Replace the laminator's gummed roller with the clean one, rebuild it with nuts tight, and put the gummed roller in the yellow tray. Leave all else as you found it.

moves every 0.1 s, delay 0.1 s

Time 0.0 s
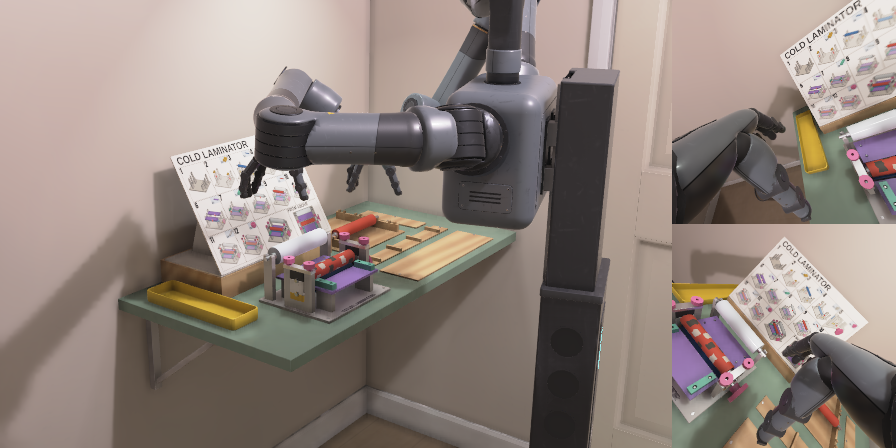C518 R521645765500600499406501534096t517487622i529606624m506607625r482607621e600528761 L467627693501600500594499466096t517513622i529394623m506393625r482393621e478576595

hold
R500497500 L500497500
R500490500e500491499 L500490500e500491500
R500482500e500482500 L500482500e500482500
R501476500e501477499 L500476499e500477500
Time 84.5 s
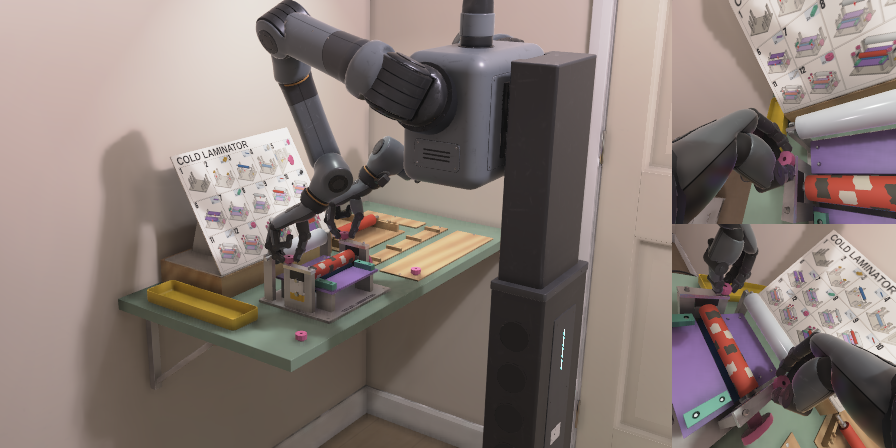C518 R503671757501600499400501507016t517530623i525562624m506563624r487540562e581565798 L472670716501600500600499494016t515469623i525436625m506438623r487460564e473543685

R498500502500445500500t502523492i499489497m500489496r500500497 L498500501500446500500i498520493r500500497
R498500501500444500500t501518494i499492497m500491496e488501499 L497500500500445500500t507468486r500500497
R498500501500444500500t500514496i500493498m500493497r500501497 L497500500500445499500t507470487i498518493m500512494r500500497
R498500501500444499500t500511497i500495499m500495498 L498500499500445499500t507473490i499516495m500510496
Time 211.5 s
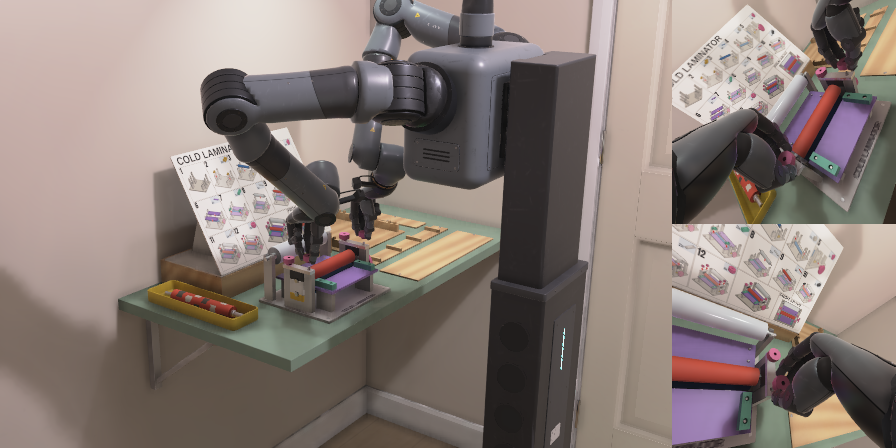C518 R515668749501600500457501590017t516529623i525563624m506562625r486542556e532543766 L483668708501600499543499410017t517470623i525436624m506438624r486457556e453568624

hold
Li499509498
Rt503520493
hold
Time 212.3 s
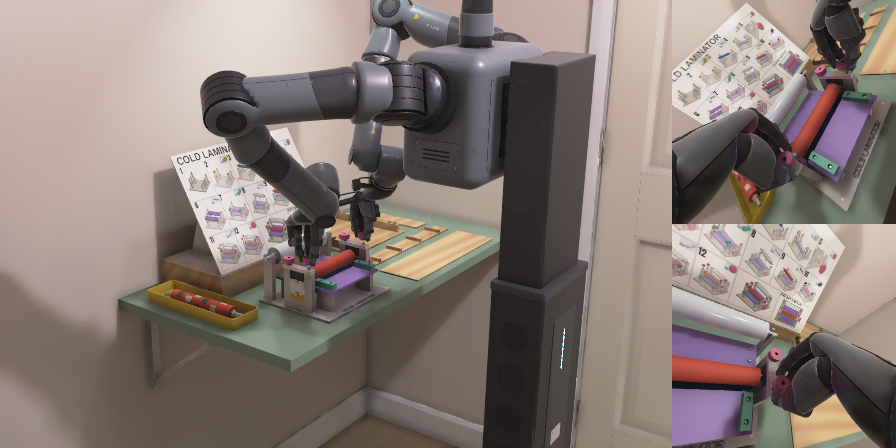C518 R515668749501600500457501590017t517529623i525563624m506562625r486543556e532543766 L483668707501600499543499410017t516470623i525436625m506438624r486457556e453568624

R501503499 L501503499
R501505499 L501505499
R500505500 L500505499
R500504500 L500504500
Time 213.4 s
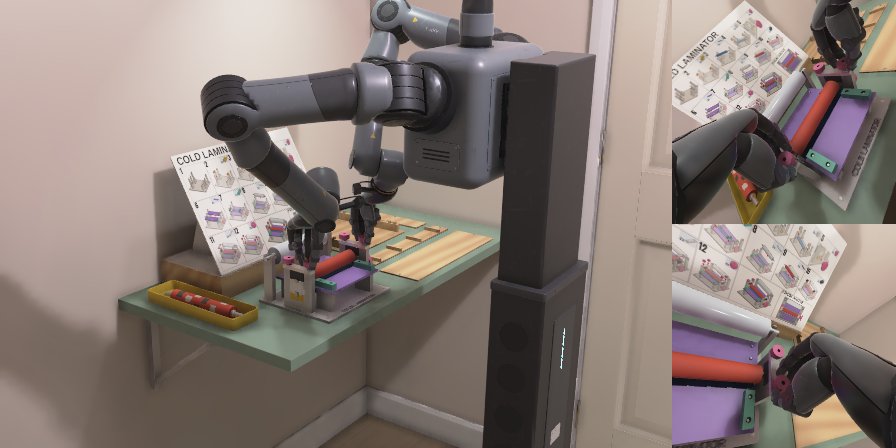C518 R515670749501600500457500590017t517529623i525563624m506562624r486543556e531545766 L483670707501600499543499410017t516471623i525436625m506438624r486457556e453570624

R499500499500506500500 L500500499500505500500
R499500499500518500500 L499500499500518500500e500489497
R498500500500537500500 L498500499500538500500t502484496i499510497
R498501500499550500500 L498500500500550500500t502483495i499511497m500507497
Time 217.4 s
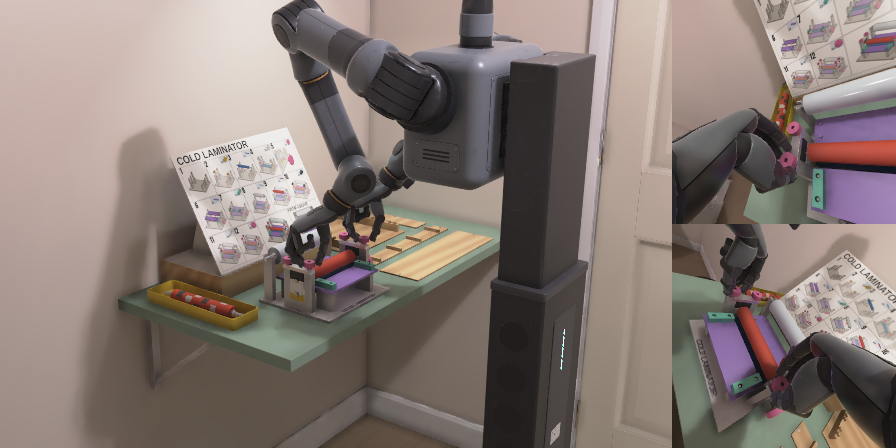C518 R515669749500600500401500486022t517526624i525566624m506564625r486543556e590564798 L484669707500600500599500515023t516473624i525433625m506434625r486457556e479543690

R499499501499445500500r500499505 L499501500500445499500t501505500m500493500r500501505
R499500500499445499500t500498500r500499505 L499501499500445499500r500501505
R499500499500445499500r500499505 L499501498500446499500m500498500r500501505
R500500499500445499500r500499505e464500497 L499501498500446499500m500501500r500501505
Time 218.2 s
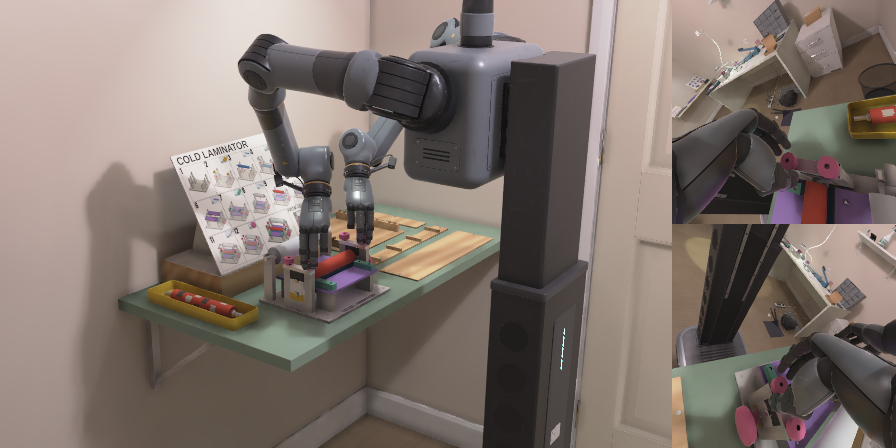C518 R515669749499600499522499402032t517523624i526571624m506571625r487540566e564561794 L484669707501600499478501598032t517478624i526429625m506429625r487460566e462560676

R499499498501446499500 L500501498500446500500
R500499498501446499500e455497476 L501500498500446500500e483505464
R500500499501445499500 L502500498501445500500
R501500499501445499500 L501500499501445500500
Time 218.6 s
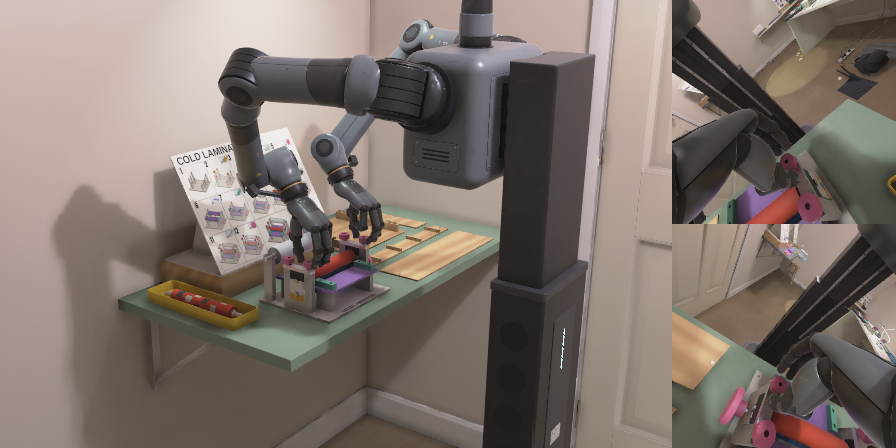C518 R515669748500600499586499449032t517523624i526571624m506571625r487540566e546560784 L484669707501600499413501550032t517478624i526429625m506429625r487460566e455563660

R501500499500445500500 L501500499501446500500
R501500499500445500500 L501500499501446500500
R501500499501445500500e474486473 L502500499500445500500e496494453
R501499500501445500500 L502500500501445500500
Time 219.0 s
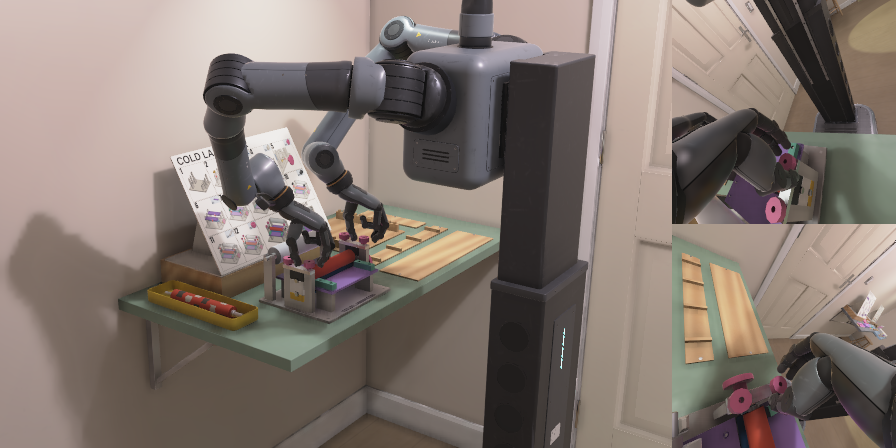C518 R515669748501600498596500528032t517523624i526571624m506571625r487540567e535556774 L484669707501600499404500471032t517478624i526429625m506429625r487460566e451562641

R501499500501445500500 L502500500501446501500
R501500500501445500500 L502500500501446501500
R500500500500445500500 L502499501501446500500
R500500500500445500500e490478476 L502499502501446500500
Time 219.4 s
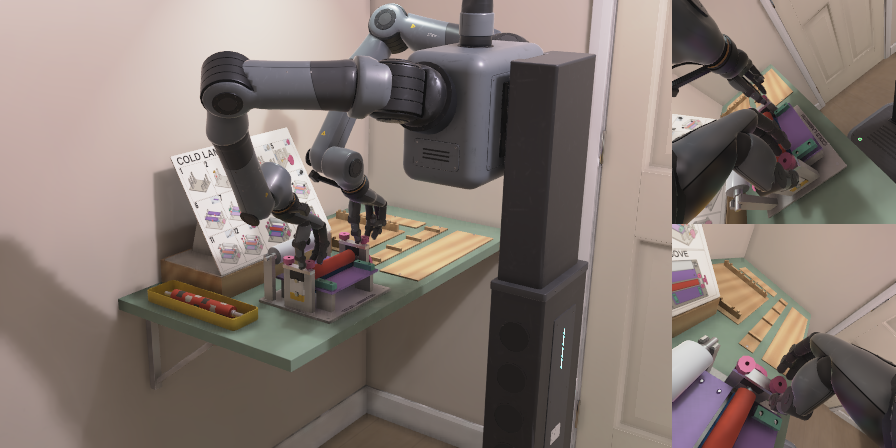C518 R516669749501600499544500590032t517523624i526571624m506571625r487540567e529548765 L484669707501600499456499410032t517478624i526429625m506429625r487460566e452560627

R501500500501445500500 L502499502501445501500
R500500500501446500500 L501499501501445501500e500522488
R499500499500449500500 L500499499500449501500e501533490
R500500498500468500500 L500500497499468502500
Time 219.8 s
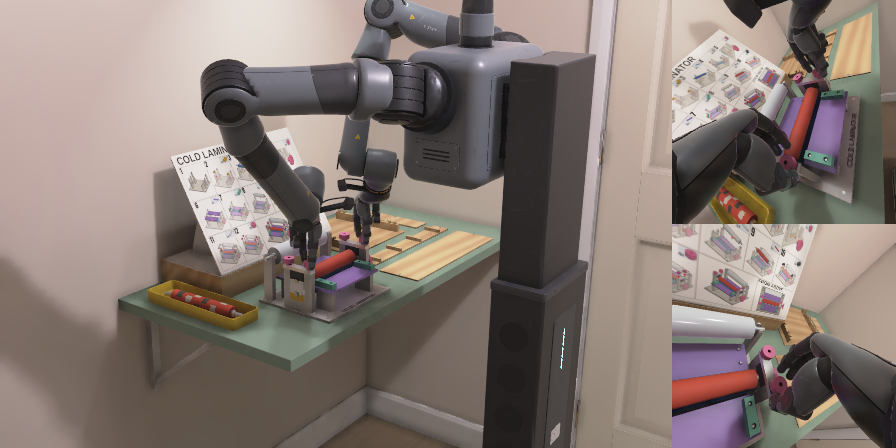C518 R515669750501600500475500597032t517523624i526571624m506571625r487540567e526541757 L484669708502600499526499403032t517478624i526429625m506429625r487460566e452563624

L501499499
R500500500500499500500 L501499502501499501500
hold
R500500500
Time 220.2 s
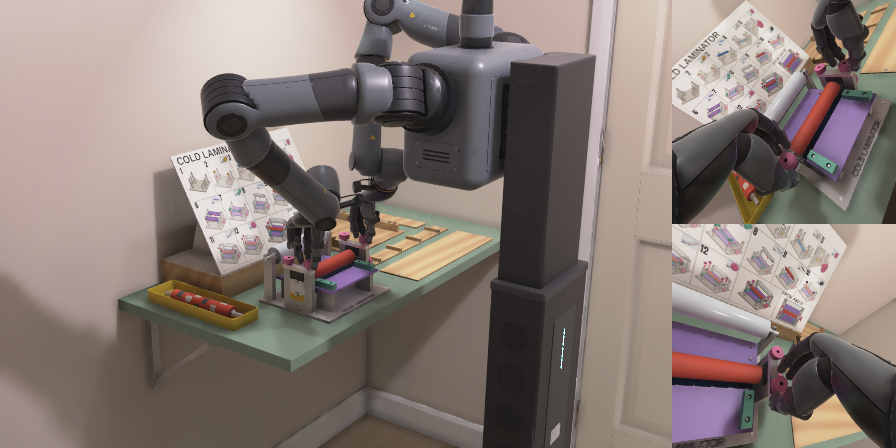C518 R515669749501600500457501590032t517523624i526571624m506571625r487540567e526539754 L483669707501600499543499410032t517478624i526429625m506429625r487460566e453569624

Rt499503500i500498500m500496500 Lt500497500i500503500m500503500
R500501501500501500500t499505500i500496500m500494500 L500501500500501500500t500494500i499506500m500506500
R500503501i500496500 L500503500
R500503501500501500500t500504500i500496500m500494499 L500503501500501500500t500495500i499506500m500506500
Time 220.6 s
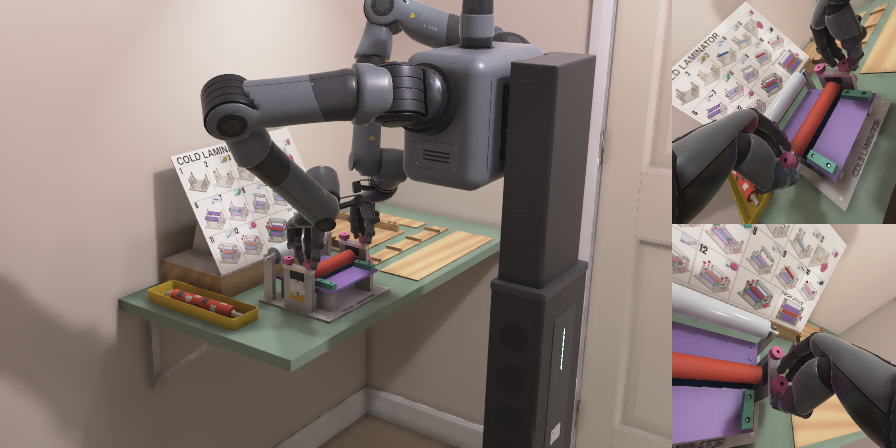C518 R515669749501600500458501591025t517526624i525568624m506566625r487540567e526539754 L483670707501600500543499410024t517474624i525433625m506433625r487460566e453569624

R500502501500501500500t500504500i500496500 Lt500496500
R500501500500501500500t500499500i500496500m500497500 L500500500500501500500t501490497i500505498m500505498
R500500500500501500500t501510497i500496499m500495498 Lt503471489i499514495m500513494r500500498
R499500500500502500500t504531488i499487495m500486493r500500497 L499500500500502500500t505460480i498520492m500519490r500500497
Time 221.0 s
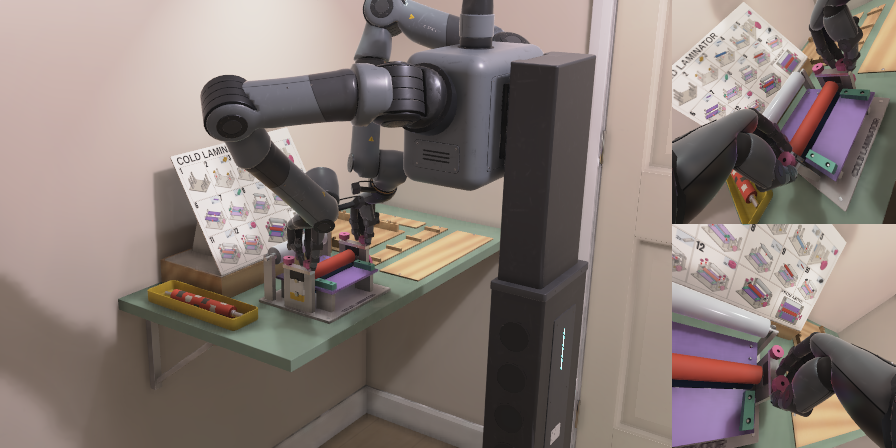C518 R515670750501600500459501591020t516527624i525564625m506563625r487540567e526540754 L484670707501600500542499409018t517471624i525436625m506437625r487460566e453570624

R499500500500506500500t507545476i498479491m500479488 L498500500500507500500t505464483i499518493m500517491
R498500500500525500500m500479489r500500497 L498500501500525500500t505466485i498519493m500517492r500500497
R497500501500544500500t506542478r500500497 L498500501500543500500t504469487i499517494m500516493r500500497
R498500502500553500500t507539480m500480490r500500497 L498500501500553500500t504473489i499515495m500513494
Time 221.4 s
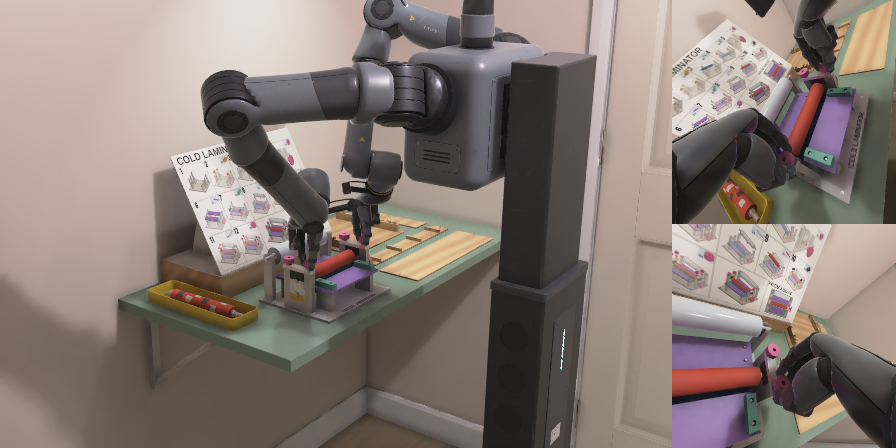C518 R515670749501600500493500600015t515531623i525563624m506562624r487540563e526543757 L483670707501600500507499400015t517469623i525437624m506438624r487460562e453565622

R499500503500555500500t507535484i499483494m500482492r500500497 L498500502500555500500t503478492i499512496m500510496r500500497
R499500503500555500500t507530488i499487496m500485494r500500497 L499500502500555500500t502482494i499510497m500508497
R500500503500556500500t506524491i499490497m500487495 L500500502500556500500t500485496i499508498m500506498r500499497e497496534
R500500503499555501500t506520494i499492498m500489496r500501498 L500500502500556500500t499487496i499507498m500505498
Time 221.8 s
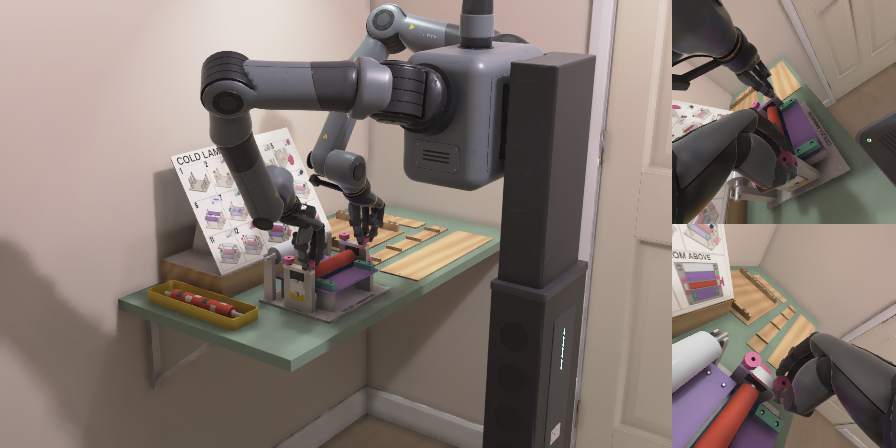C518 R515670749502600500569499573016t515531623i525563624m506563625r487540559e530552767 L483670707500600500432501427016t518471623i525437625m506439624r487459558e452560632

R501500503499555501500t505516496i499494498m500491497r500501498 L500500502499556500500
R501500502500555500500t504514496i500494498m500492497 L501500502499555500500r500499499
R501501502500555500500t503513496i500495498m500493497r500501499e521512523 L501500502499555500500t500482495i499509497m500507497
R502501502500556500500t503513496 L502500502499556500500t501478492i499511496m500509496r500499499
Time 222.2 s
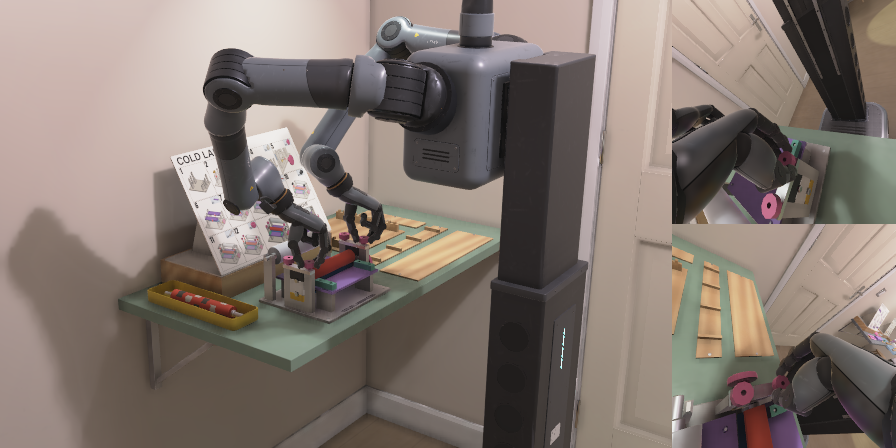C518 R515670749501600499600499509017t517530623i525563624m506562625r487541557e535558775 L483670707501600500400501490016t518471623i525437625m506438624r487458557e452561645

R502500502500556500500t503517495i499492498m500491496 L502500502500555500500t501475492i499512496m500510496
R503500501500556501500t504526490i499488496m500487494r500501500 L502500502500556500500r500499500
R503500501500555501500t505530488i499486495m500485493 L503500501499556500500t501475491i499512496e520494545
R503500500499555500500 L503500501499556500500t501477492
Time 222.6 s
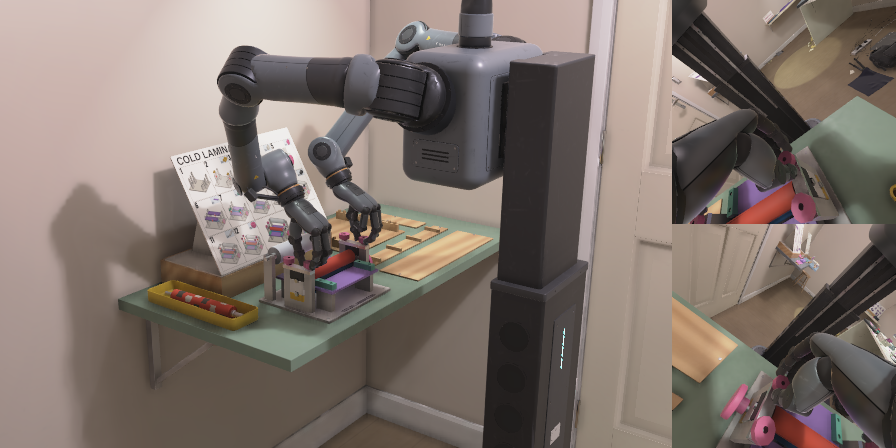C518 R515670749500600500574500433016t516530623i525563624m506562624r486543557e547561785 L483670707501600500425501567015t518470623i525437625m506439624r486457556e457562664

R503500499499556500500t505529488e544500520 L503500500499555500500t500480493i499511496m500508496
R503500499500556501500 L503500500500555500500t500482494i499510497m500507497
R503500498500556501500t505527489i499488496m500487494 L503500499500556500500t500483494
R502500498499555500500t504526490 L503499499500556500500i499510497
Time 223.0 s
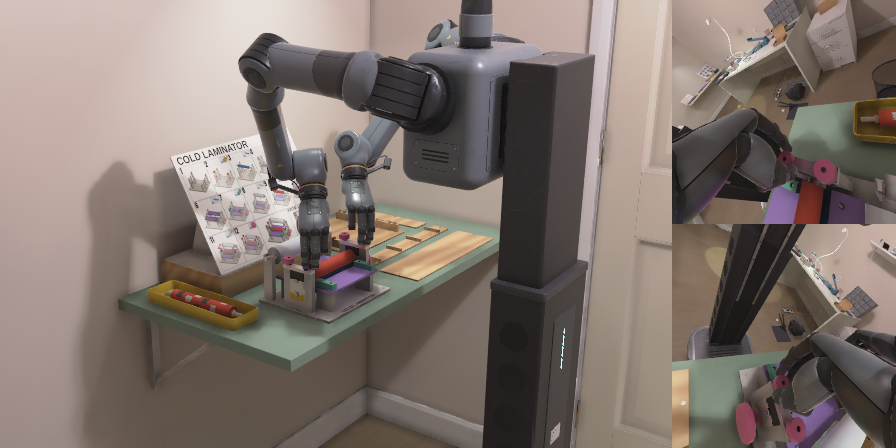C518 R515670749500600500491500400015t516531623i525563624m506562624r486543557e571561796 L483670707501600500509500600016t518470623i525437625m506438624r486457557e467556682

R502500497499555500500t504524491i499489497m500488495 L503500499500556501500
R501500497500555500500t504523492i499490497 L502500498500555500500t500480493i499512496m500509496e523478519
R501500497500555501500t504522492m500489495 L502499498500555500500t500478493i499513496m500510496
R500500497500556501500t504521493i499491497m500490496 L501499498499556500500t500477492
